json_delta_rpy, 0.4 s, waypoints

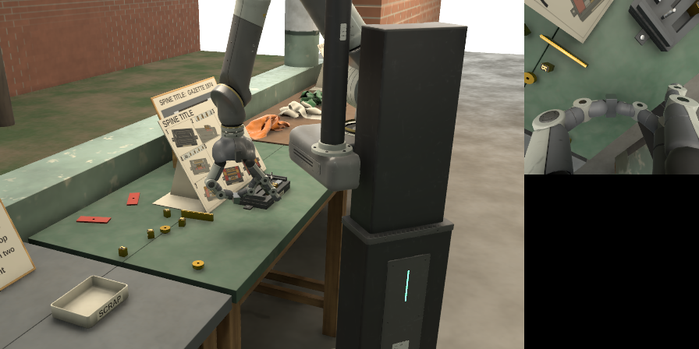R 228 293 889, 0 -2 -100, -8 -100 2, 12, tips 0 -19 157, 30 102 174, 0 16 160, -30 107 171. Base. Camera -1080 676 1462, 88 -31 -35, -33 -94 0

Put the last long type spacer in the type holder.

{"arm": {"position": {"x": 79.3, "y": -82.3, "z": -1.3}, "rotation": {"roll": 1.8, "pitch": -0.3, "yaw": -23.4}, "grip": 0.00, "thumb": {"thumb_x": 0.0, "thumb_y": 5.4, "thumb_z": -2.4}, "index": {"index_x": 0.0, "index_y": 6.4, "index_z": -4.5}, "middle": {"middle_x": 0.0, "middle_y": -10.0, "middle_z": -5.0}, "ring": {"ring_x": 0.0, "ring_y": -3.0, "ring_z": 2.0}}}
